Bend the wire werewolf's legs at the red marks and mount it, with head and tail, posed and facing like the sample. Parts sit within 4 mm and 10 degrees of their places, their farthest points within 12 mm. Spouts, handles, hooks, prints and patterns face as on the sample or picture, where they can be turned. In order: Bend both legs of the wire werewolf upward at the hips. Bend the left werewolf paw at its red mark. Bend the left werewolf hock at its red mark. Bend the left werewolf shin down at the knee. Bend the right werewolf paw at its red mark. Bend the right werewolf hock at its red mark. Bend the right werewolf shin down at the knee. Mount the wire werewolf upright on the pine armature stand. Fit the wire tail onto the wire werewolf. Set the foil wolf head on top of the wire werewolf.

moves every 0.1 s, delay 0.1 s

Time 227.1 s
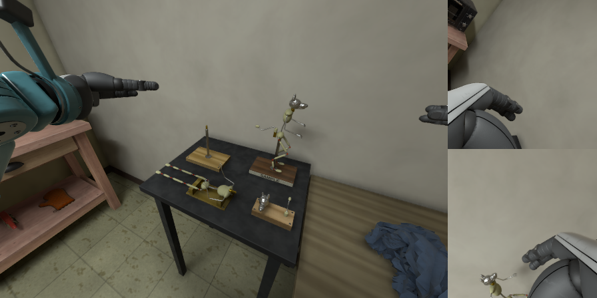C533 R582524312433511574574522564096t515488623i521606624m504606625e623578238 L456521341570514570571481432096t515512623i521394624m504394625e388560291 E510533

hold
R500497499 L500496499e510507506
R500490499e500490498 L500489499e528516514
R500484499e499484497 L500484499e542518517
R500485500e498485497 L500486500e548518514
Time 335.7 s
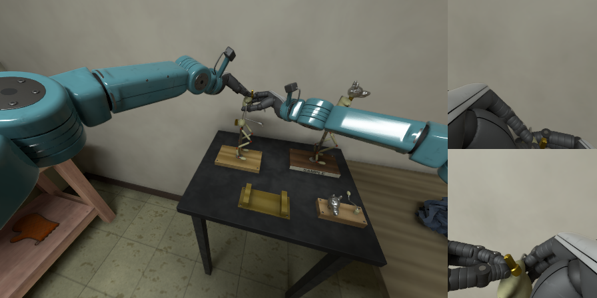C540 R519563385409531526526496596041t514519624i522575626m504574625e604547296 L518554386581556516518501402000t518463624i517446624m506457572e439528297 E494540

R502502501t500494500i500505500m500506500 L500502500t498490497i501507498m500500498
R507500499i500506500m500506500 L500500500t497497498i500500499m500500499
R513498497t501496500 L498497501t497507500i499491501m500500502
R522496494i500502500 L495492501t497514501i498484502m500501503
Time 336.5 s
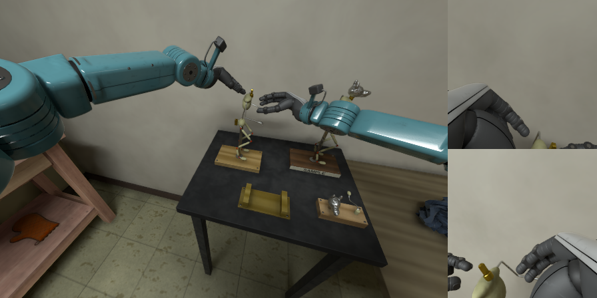C540 R531562380408529528528497596054t515513625i522582626m504582626e613547287 L512550384581557515518500402013t516473624i515433625m506457573e433524295 E494540

R519506461504502508500 L465508474500508500500
R514506465504502508500 L473511475499509500500
R508507472503501506500 L480512478499508500500
R504508476502501505500 L483512480500508499500
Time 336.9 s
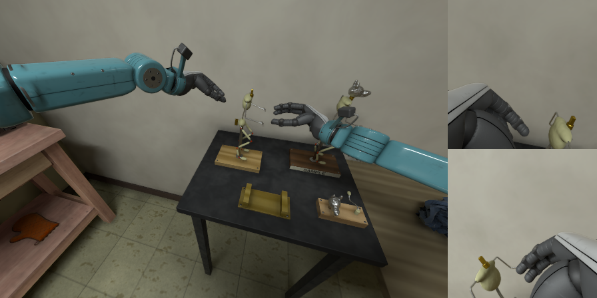C540 R540563363407517532532494595054t515513625i522582626m504582626e623559271 L496552373582557506507500400014t516474624i515433625m506457574e413524291 E494540

R502509476502501506500 L484512480500508499500
R500512473503502507500 L482513478499509499500
R498515470503502507500 L480514475499510500500
R496518468504503507500 L477516473500510500500
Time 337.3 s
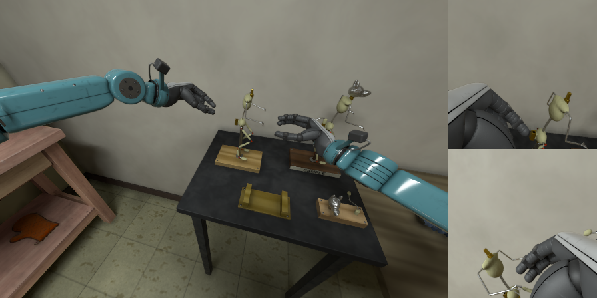C540 R541567352406507535534494594054t515513625i522582626m504582626e623575259 L488558364583556496495500400014t516474624i515433625m506457574e401531287 E494540

R491522462504503509500 L474518468500511499500
R488527457504503510500 L470521464499513499500e471527477
R486529455505503510500 L469522463500514499500e473526475
R485529455505503510500 L470521463500515499500
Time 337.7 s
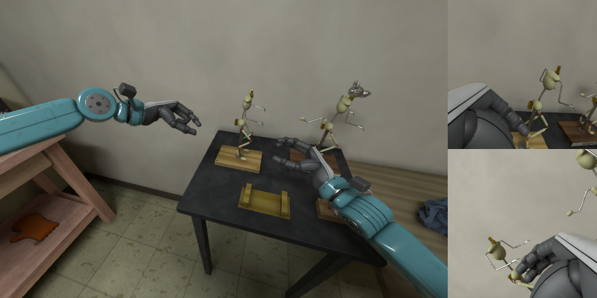C540 R537577335408493539539493592054t515513625i522582626m504582626e609599238 L477566349581556482478500402014t516474624i515433625m506457574e389543278 E494540

R486528457505503510500 L471522465499514499500
R487524462504502509500 L474519469499512499500
R491518472503502507500e485498469 L481514476500509500500
R494511483502501504500e495496484 L489508486500506500500
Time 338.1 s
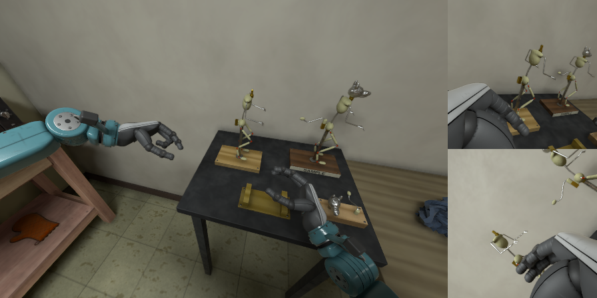C540 R531587318412479542545492589054t515513625i522582626m504582626e592607213 L465574334577555468461501408014t516474624i515433625m506457574e380552268 E494540

R498506493501500502500 L495504494
L498502498499501500500
hold
hold
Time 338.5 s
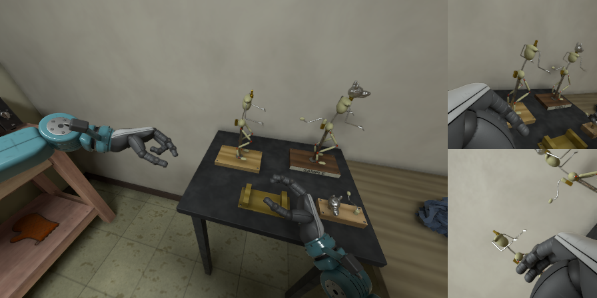C540 R531589315413475542545492589054t515513625i522582626m504582626e591606209 L463576331576554464457500410014t516474624i515433625m506457574e378554265 E494540

hold
B500497493
B500493482
L502500501 B501488469
B501484458
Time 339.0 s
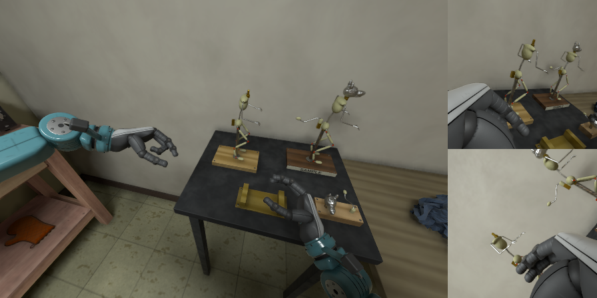C540 R531589315413475542545492589054t515513625i522582626m504582626e591606209 L463576332576554464457500410014t516474624i515433625m506457574e379554265 E494540

B500480448
B500477439
B500475432
B501474428
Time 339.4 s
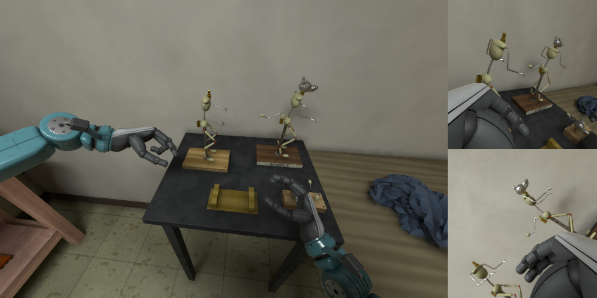C540 R531589315413475542545492589054t515513625i522582626m504582626e591606209 L463576332576554464457500410014t516474624i515433625m506457574e379554266 E494540

B501473427
B500473427
R500500499 B500473429
B500475433
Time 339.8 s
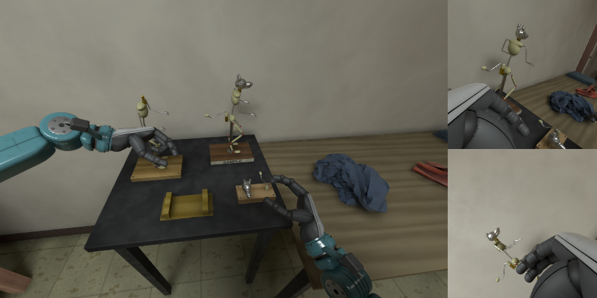C540 R531589315413475542545492589054t515513625i522582626m504582626e591606209 L463576332576554464457500410014t516474624i515433625m506457574e379554265 E494540

B500478440
B500481448
B501485459
B501489470
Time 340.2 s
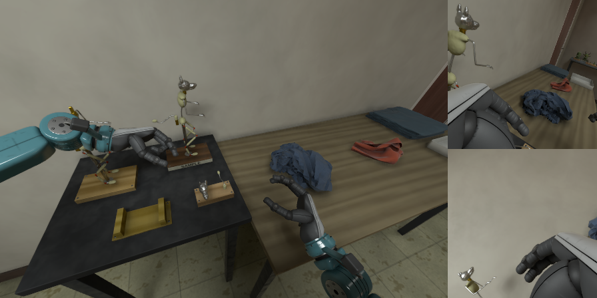C540 R530589315413475542545492589054t515513625i522582626m504582626e592606207 L463576332576554464457500410014t516474624i515433625m506457574e380554268 E494540

B500493482
hold
hold
hold
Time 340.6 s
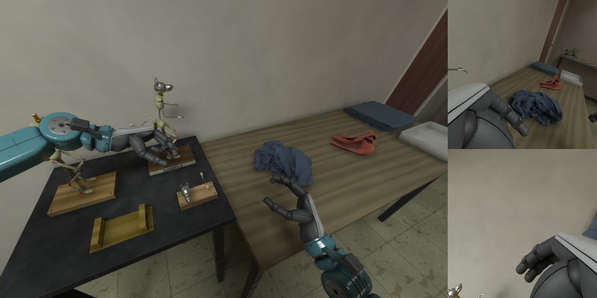C540 R530589315413475542545492589054t515513625i522582626m504582626e591606209 L463576332576555464457500410014t516474624i515433625m506457574e378554265 E494540

hold
hold
hold
hold
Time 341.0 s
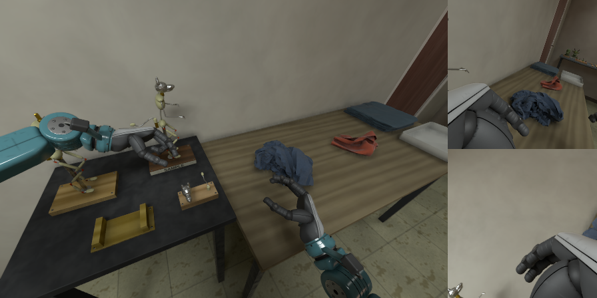C540 R530589315413475542545492589054t515513625i522582626m504582626e591606209 L463576332576554464457500410014t516474624i515433625m506457574e378554265 E494540

E504499
E524494
E553485
E577478
E584475
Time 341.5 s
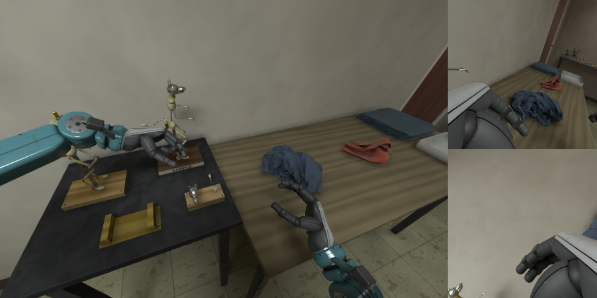C539 R535589313415475547550492586054t515513625i522582626m504582626e590606204 L468576333574554460452500412014t516474624i515433625m506457574e381554272 E497539

E568480
hold
hold
hold
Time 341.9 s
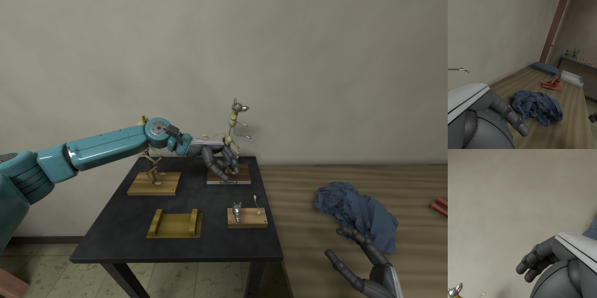C533 R561591295436475573576492564054t515513625i522582626m504582626e576609174 L505578337556554438426500433014t516474624i515433625m506457574e402556309 E517533

hold
hold
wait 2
L504504501500501500500
L508510501500502500500
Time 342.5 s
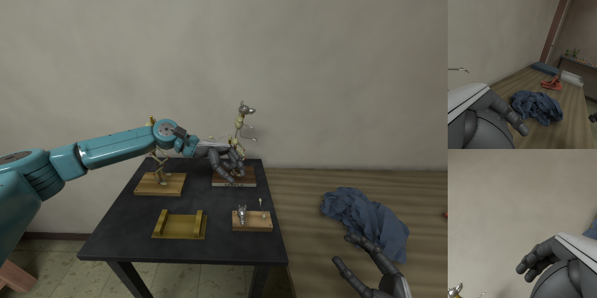C533 R563592294437475574577492563054t515513625i522582626m504582626e575609172 L508578337555554436424500435014t516474624i515433625m506457574e404556310 E518533

L515519503500505501500
L522527504501507501500
L527533505501508501500
L529535505501508501500
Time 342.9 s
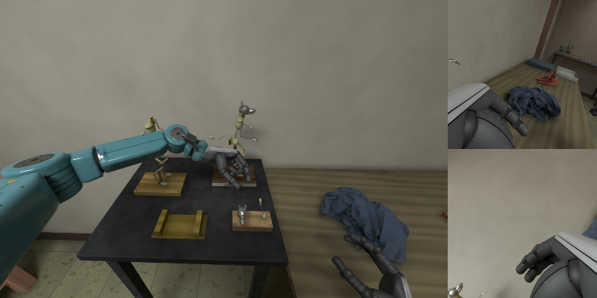C533 R563591294437475574577492563054t515513625i522582626m504582626e575609172 L514586338550555433420500440014t516474624i515433625m506457574e412561314 E518533

L529536505501508502500
L528536505501508502500
L525535504501507501500e544512503
L520533503501505501500
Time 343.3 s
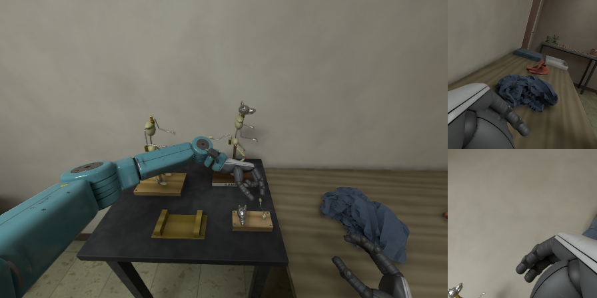C533 R563591294438475574577492563054t515513625i522582626m504582626e575609172 L525601340540557428413499451014t516474624i515433625m506457574e431569317 E518533

L511527502501503501500
L504521501
L500512501
hold
